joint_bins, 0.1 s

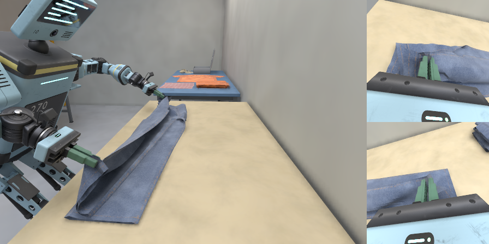R joints -38 90 54 138 18 -49 78, 504 -370 120, 88 2 -48, 2 -100 -1, 6. L joints 108 95 -93 118 -133 19 -139, 539 459 106, 86 -17 -48, -19 -98 0, 4. Torso joints 355. Base. Camera 787 -834 405, -9 94 -34, 100 9 -1

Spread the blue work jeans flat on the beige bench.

131 131 130 126 128 127 129 8 129 125 131 126 127 129 131 0 128 128 128 128
